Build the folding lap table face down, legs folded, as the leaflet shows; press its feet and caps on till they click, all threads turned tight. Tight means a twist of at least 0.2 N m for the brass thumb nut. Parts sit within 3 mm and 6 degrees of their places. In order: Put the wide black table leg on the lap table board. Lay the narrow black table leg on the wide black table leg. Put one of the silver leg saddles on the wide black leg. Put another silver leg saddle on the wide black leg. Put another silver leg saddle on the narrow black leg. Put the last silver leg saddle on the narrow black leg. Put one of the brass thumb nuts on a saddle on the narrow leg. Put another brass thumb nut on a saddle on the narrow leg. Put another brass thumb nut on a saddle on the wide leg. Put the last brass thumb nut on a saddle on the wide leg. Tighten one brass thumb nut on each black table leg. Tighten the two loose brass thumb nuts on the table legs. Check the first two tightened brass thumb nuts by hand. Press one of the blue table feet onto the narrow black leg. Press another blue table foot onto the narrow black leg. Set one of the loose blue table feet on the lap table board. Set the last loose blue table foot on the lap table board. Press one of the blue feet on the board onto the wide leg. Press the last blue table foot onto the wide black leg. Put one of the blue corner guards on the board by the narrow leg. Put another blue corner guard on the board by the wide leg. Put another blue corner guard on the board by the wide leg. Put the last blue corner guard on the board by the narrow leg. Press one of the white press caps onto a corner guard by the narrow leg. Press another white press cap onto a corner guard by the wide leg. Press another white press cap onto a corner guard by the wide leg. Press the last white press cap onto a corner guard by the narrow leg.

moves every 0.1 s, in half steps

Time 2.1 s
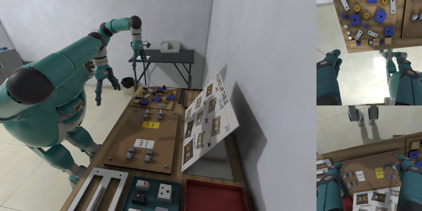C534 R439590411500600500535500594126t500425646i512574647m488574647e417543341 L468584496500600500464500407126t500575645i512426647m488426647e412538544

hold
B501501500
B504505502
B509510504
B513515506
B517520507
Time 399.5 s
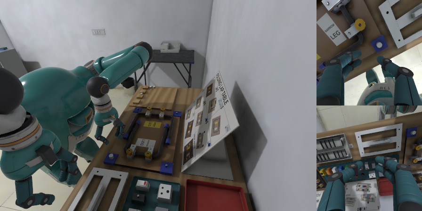C534 R443583295500600500532500595028t500477646i512522646m488522647e380555269 L449617370501600499427500432035t500526645i512474647m488474647e482549433

L539496602502490501500
L539498603502492501500
L538500605502490501500
L540500606502490501500
L540502606502490501500e487504619
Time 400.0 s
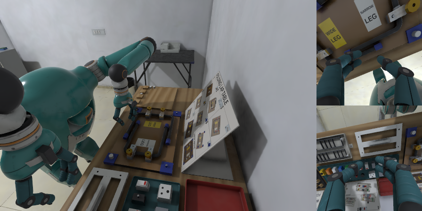C534 R443582295500600500532500595028t500477646i512522646m488522647e380555269 L459617398500600500433500426036t500527645i512474647m488474647e486550465

L538502605500490500500e475504623
L536500604501490498500e466508623
L533500605503490499500e457512619
L532500609502490501500e443516619
L529500610502490501500e431514613
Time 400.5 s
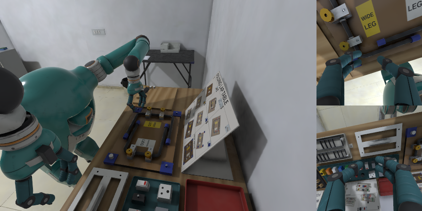C534 R443582295500600500532500595028t500477646i512522646m488522647e380555269 L469617426500600499440500420036t500527645i512474647m488474647e475552498

L527500609502490501500e421512607
L525500608502490501500
L522500611502490501500
L519500612503490499500
L517498611501490498500
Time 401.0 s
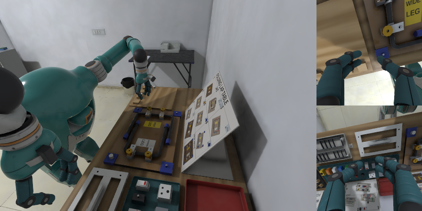C534 R443582295500600500532500595028t500477646i512522646m488522647e380555269 L475617456500600500448500415036t500527645i512474647m488474647e451557524

L513500611500490500500
L512500613502490501500
L510500612502490501500e409516531
L508500612502490501500e417518524
L509500610501490498500e427516515
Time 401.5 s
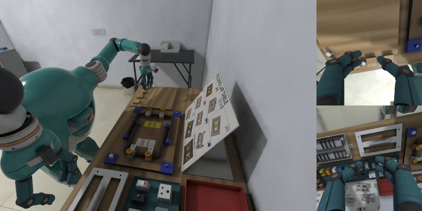C534 R443582295500600500532500595028t500477646i512522646m488522647e380555269 L478617486500600499456499410036t500527645i512474647m488474647e424561535

L508500612503490499500e433510511
L508500612502492501500e447506506
L509500610502492501500e457504502
L507506604500490500500e464504501
L505522590500490500500e478506501
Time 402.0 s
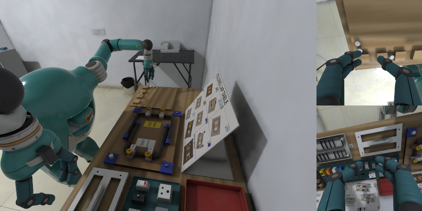C534 R443582295500600500532500595028t500477646i512522646m488522647e380555269 L481618515500600499464499407036t500527645i512474647m488474647e410563536

L506536569503494499500
L504540539
L502534514
L501520503
hold
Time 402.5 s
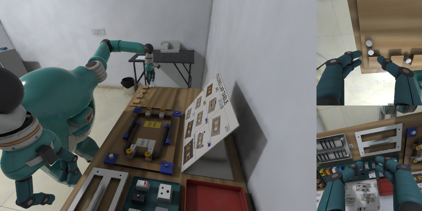C534 R443582295500600500532500595028t500477646i512522646m488522647e380555269 L482626522500600500466500406036t500527645i512474647m488474647e409563536

hold
L501512498500490500500
L501524498500480500500
L501532498500482500500
L500534500500486500500
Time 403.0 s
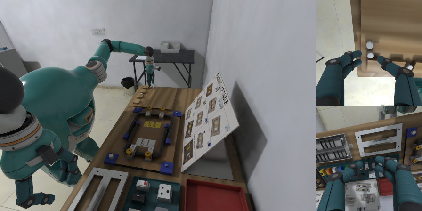C534 R443582295500600500532500595028t500477646i512522646m488522647e380555269 L482631522500600500476500403036t500527645i512474647m488474647e409563536

L500530500
L500524500e504508502
L500514500
hold
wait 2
Lt500496500i500505500m500505500
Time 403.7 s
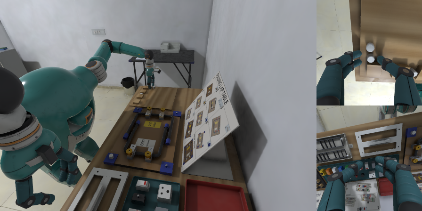C534 R443582295500600500532500595028t500477646i512522646m488522647e380555269 L482636522500600500479500402036t500527645i512474647m488474647e410563537

hold
Lt500496500i500505500m500505500
Lt500496500i500505500m500505500
Lt500496500i500505500m500505500
Lt500496500i500505500m500505500
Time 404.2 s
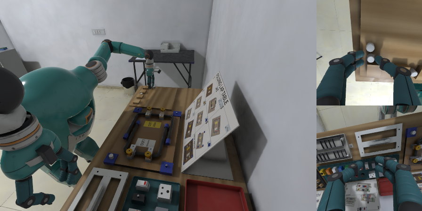C534 R443582295500600500532500595028t500477646i512522646m488522647e380555269 L482636522500600500479500402023t500521645i512481647m488481647e410563537

Lt500496500i500505500m500505500
Lt500496500i500505500m500505500
Lt500496500i500505500m500505500
Lt500496500i500505500m500505500
Lt500496500i500505500m500505500
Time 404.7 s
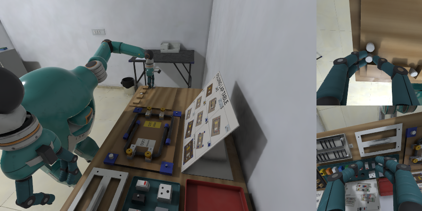C534 R443582295500600500532500595028t500477646i512522646m488522647e380555269 L482636522500600500479500402011t500516645i512488647m488487647e410563537

Lt500501500i500505500m500500499
Lt500498499i500502499m500502499
Lt500494498i500503498m500505498
Lt500492497i500503498
Lt500494498
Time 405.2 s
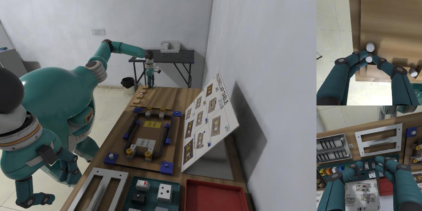C534 R443582295500600500532500595028t500477646i512522646m488522647e380555269 L482636522500600500479500402009t500515645i512490647m488489647e410563537

hold
hold
L500478500
L501454498
L501436494
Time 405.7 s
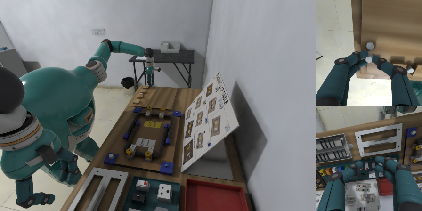C534 R443582295500600500532500595028t500477646i512522646m488522647e380555269 L482631522500600500479500402009t500515645i512490647m488488647e409563536

L505430485
L518438460e524500500
L533456434t500494498i500504498m500506498
L542476414i500505498
L546492404
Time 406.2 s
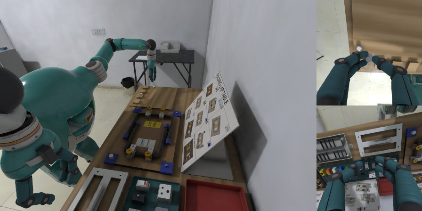C534 R443582295500600500532500595028t500477646i512522646m488522647e380555269 L488617509500600500479500402009t500515645i512490646m488489647e418561536

L548500401
L547502398
L547500398
L546500400
L548500401
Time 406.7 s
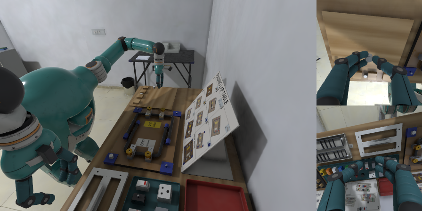C534 R443582295500600500532500595028t500477646i512522646m488522647e380555269 L500617482499600500479500402009t500515645i512490646m488489647e442559529

L548500401
L546500400e581492447
L545500402
L546498400499500497500
L546502400
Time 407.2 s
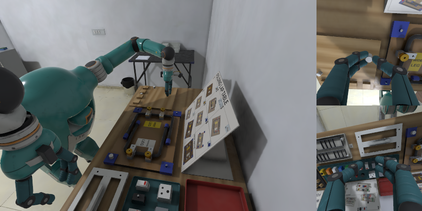C534 R443582295500600500532500595028t500477646i512522646m488522647e380555269 L512617455500600500479500402009t500515645i512490646m488489647e465557513

L545502402
L542508407
L536524422
L527540442e532508449
L514546469
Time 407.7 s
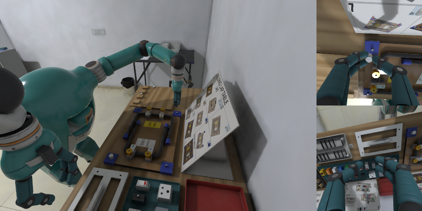C534 R443583295500600500532500595028t500477646i512522646m488522647e380555269 L522622432500600500479500402009t500515645i512490646m488489647e480559494

L506538487
L503522499t500493497
L500508500
hold
Lm500506498
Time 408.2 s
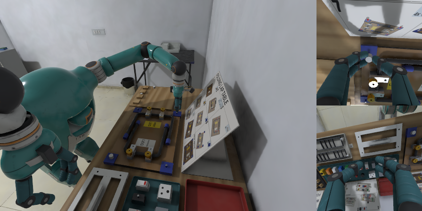C534 R443582295500600500532500595028t500477646i512522646m488522647e380555269 L523627431500600500479500402008t500515645i512490646m488489647e481561492

L500500500
L497508501
L495516502
L495516502
L498514499
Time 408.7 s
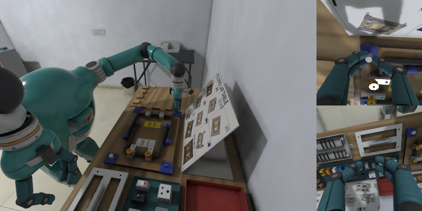C534 R443582295500600500532500595028t500477646i512522646m488522647e380555269 L522630431500600500479500402008t500515645i512490646m488489647e481562493

L500508500
hold
L500500500
hold
Lt500491497i500506498m500508497
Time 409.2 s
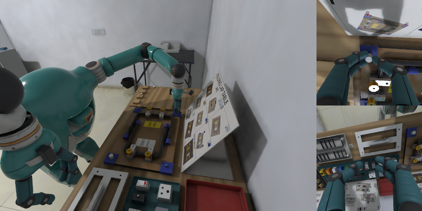C534 R443582295500600500532500595028t500477646i512522646m488522647e380555269 L522631431500600500479500402008t500515645i512490646m488489647e481562493

L500506500t500484493i500512495m500514494
L500514500t500479489i500516492m500518491
L500516500t500479489i500517492m500518491
L500514500m500518491
L499518502m500518492
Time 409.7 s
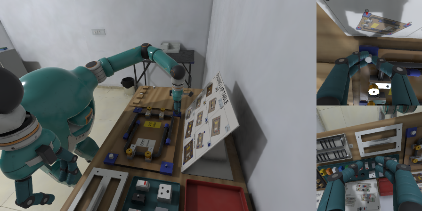C534 R443582295500600500532500595028t500477646i512522646m488522647e380555269 L522633431501600500479500402006t500513644i512491646m488490646e481563493

L499520502
L501518503
L501518503
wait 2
L501520503
hold
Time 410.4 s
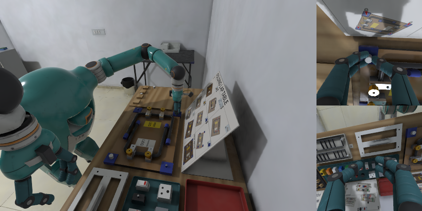C534 R443582295500600500532500595028t500477646i512522646m488522647e380555269 L522633430501600500479500402005t500513644i512491646m488490646e482563493

L501522503
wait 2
L501514503
L501508503
L501500503
L499494502
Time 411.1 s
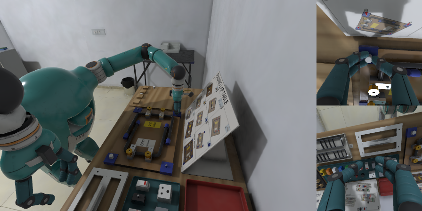C534 R443583295500600500532500595028t500477646i512522646m488522647e380555269 L522633430500600500478500402005t500513644i512491646m488490646e482563493

L499488502
L499486502
L500486500
hold
hold
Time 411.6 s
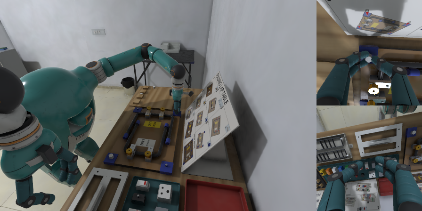C534 R443582295500600500532500595028t500477646i512522646m488522647e380555269 L522632431500600500479500402006t500513644i512491646m488490646e481563493

L502490501
L502492501t500484493i500513494m500513494
L500496500t500494498i500504498m500505498
L498498499t500501500i500499500m500499500
L498498499t500502500i500498500m500498500
Lt500503499i500497499m500497499
